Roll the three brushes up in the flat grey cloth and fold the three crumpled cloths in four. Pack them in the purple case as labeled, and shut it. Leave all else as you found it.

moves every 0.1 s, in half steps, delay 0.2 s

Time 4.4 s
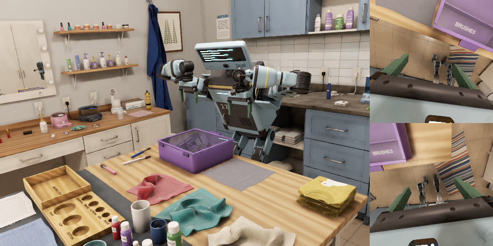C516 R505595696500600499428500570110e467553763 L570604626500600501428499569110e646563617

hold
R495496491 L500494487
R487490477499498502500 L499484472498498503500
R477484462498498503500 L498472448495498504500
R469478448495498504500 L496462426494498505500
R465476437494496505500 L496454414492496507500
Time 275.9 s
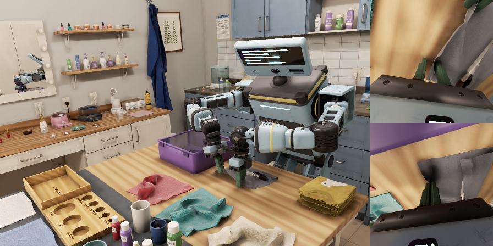C516 R537650557519595477578500562002e509592645 L554656533500600500564500577024e624595502

hold
L501500498
L505500496e506492495
L509502492500502500500
L513502490500504500500
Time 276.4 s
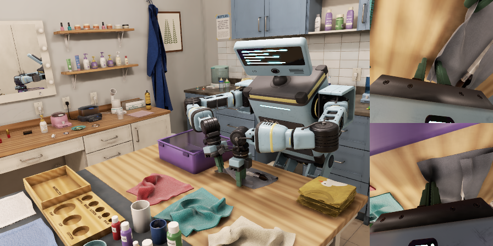C516 R537650557519595477578500562002e509592645 L554656533500600500564500577024e625595502

L513502490500504500500
L513502490500504500500
L511502489
L511502489500504500500
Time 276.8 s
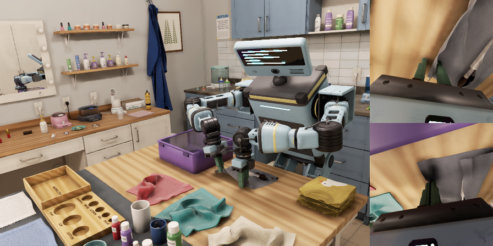C516 R537650557519595477578500562002e509592645 L557656530500600500566500575024e627594500

L509502492
L508500493500502500500
hold
hold
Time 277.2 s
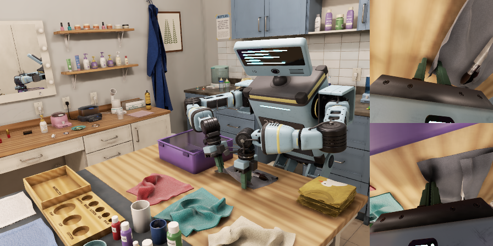C516 R537650557519595477578500562002e509592645 L559657528500600500568500574024e630594498

hold
hold
L500500500500500500489
hold
hold
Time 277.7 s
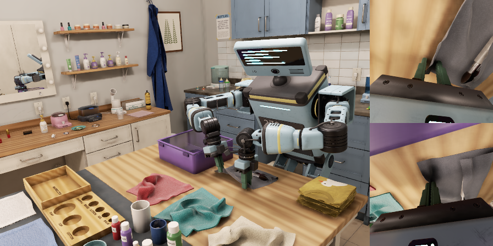C516 R537650557519595477578500562002e509592645 L559657528500600500568500573021e630594498

hold
L500500500500500500493
hold
hold
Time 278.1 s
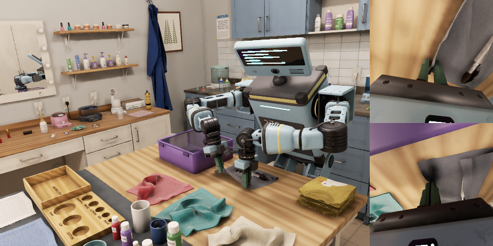C516 R537650557519595477578500562002e509592645 L559657528500600500568500573002e630594498

hold
L500502500500500500495
hold
L500500500
hold
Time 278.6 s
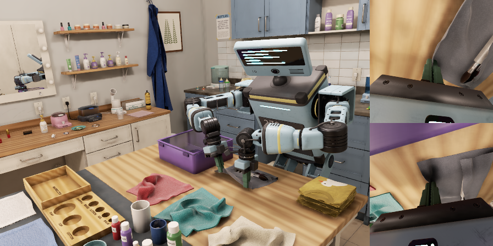C516 R537650557519595477578500562002e509592645 L559657528500600500568500573002e630594498

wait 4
R502498501502498501500 L502494501501504498500
L503486502501508498500
R503494502503498502500 L505476504500512500500
R505490504505496504500 L508470506500514500500
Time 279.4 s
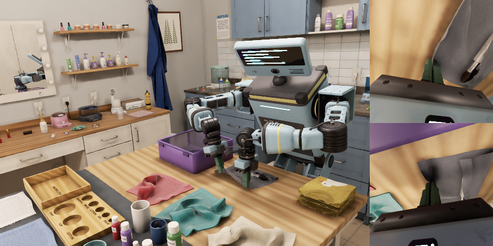C516 R537650557518596477578500563002e509592645 L559656528500600500569500572002e630594498

R508486506505496504500 L509466507500514500500
R509482507503498502500 L511468509500510500500
R511476509e500478500 L513470510
R511472511 L514472511
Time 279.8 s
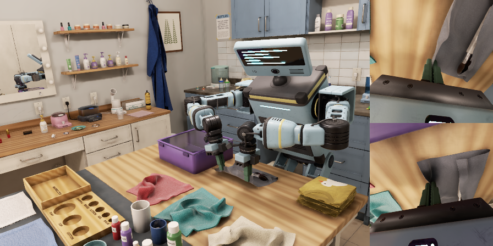C516 R538647558516597481577500564002e510590644 L561649530500600500576500565002e631591497

R515474514 L516472512
R518476516 L518474516
R521476516 L519476517
R521478516 L521480516
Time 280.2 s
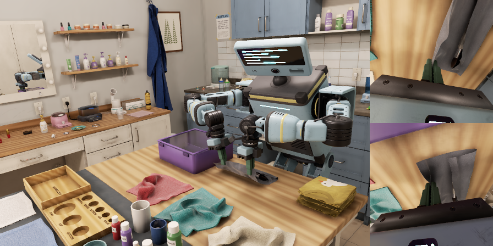C516 R541642561516597481577500564002e509586645 L564643532500600500577500564002e633588497

R521482519 L522482517e508486496
R523484520 L523484520e508486496
R524486521 L524488521e507488498
R524488521 L525490520
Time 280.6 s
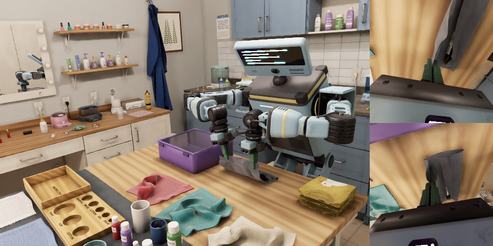C516 R546637565516597481577500564002e508583648 L569638537500600500576500565002e635585495

R524492521 L527492521
R527494521 L526494522
R527496521 L524496521
R524498521500500503500 L524498521499500502500
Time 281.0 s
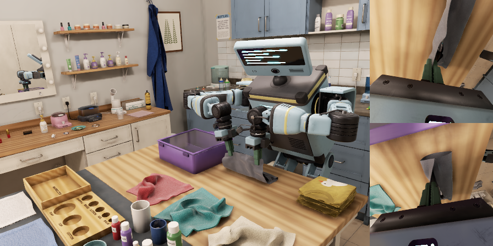C516 R551635569516597481577500564002e508582649 L574637541500600501576500565002e637584495

R524502521498500503500 L526502522498500503500
R526504522498500503500 L526504522496502505500
R524508521496502505500 L524508521
R524510518496502505500 L524510518498500503500
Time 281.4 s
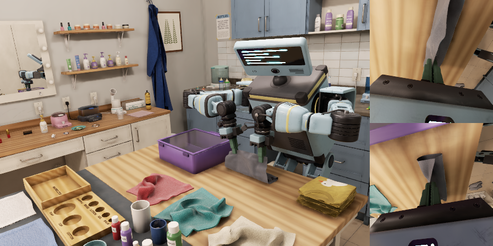C516 R557635574514597479577502564002e508582651 L580636546498600499577503564002e638584494

R524512518496500505500e500496500 L524514518496500505500
R523516520496500505500e500496503 L521516519495500506500e500500500
R521518519495502506500 L519518517494500505500
R519518517494502505500 L519518517494500505500
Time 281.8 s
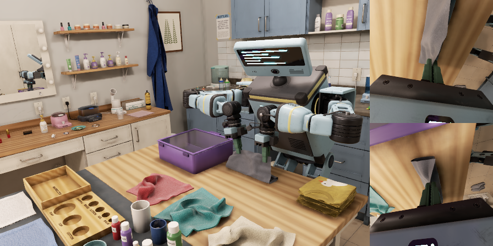C516 R562638578511597477577507563002e508581651 L585639550495600497577506564002e639585494

R519524517495502506500 L521524516495500506500
R517522513495502506500 L519522515494500508500
R517524513494502508500 L516524515494500508500
R517524513492504507500 L516524515494500508500
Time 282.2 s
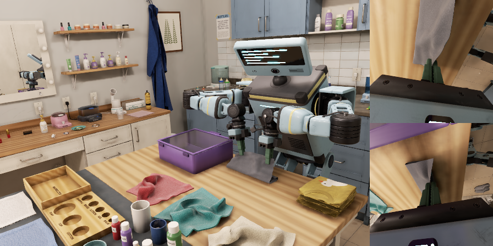C516 R566642582506596473578513562002e508582651 L589643553490599492576513564002e639586494

R515524514491504508500 L515524514494500508500
R515524514494502508500 L516524512494500508500
R513520510495502506500 L513520510494500508500
R509514507496502505500 L509514507
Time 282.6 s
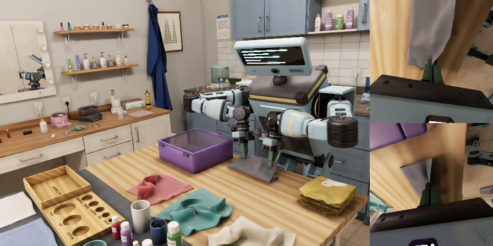C516 R569647585500595467578520559002e508586649 L592648556484598487575520563002e637589495

L505508504499500502500
R502502501
hold
hold
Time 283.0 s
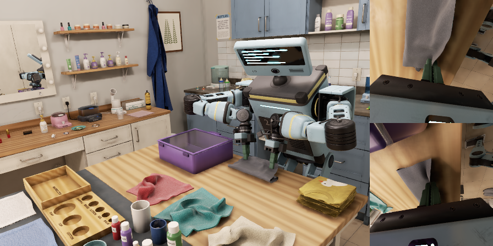C516 R571650586497594466578524558002e509588647 L594651557481597485574524563002e636592495

hold
R500502500 L500502503
R502504501 L500506503499500502500
R502508504 L503508502497500500500
R504510505 L505510504
R505512504503498500500 L504512505501500498500
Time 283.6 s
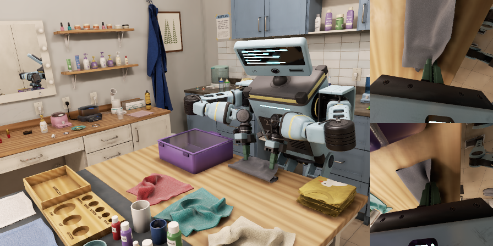C516 R571650586497594466578524558002e509589647 L594652558481597484574525562002e636592495

R505512504504498498500 L504512505502500497500
R503510502504498495500e500500503 L503510502504500495500
R502506501504498495500 L503508502504500495500
R500502500 L502504501502500497500
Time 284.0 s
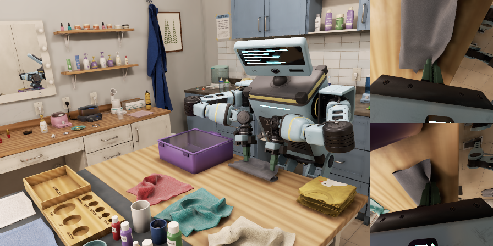C516 R572653587498595467578522559002e509590646 L595654559483597485575523563002e635594496

L500502500
hold
hold
hold
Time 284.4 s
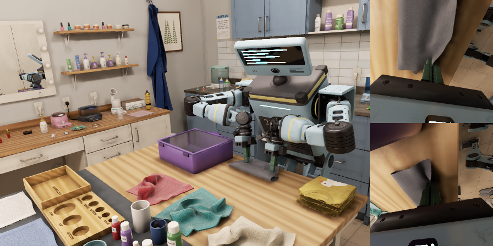C516 R572653587500595469578520560002e509590647 L595655559485598487575520563002e635594496

R500500500500500500520 L500500500500500500520
hold
hold
hold
hold
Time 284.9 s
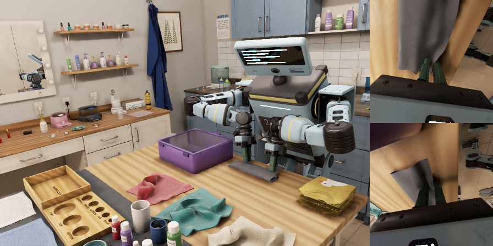C516 R572653587500595469578520560022e509590647 L595655559485598487575520563018e635594496

hold
R508494506504500495500 L508494506505500496500
R516486512507498491512 L514486511509500492500
R514470508516498492500 L517472511510500487500
R509460502522496497524 L515462507511500486503
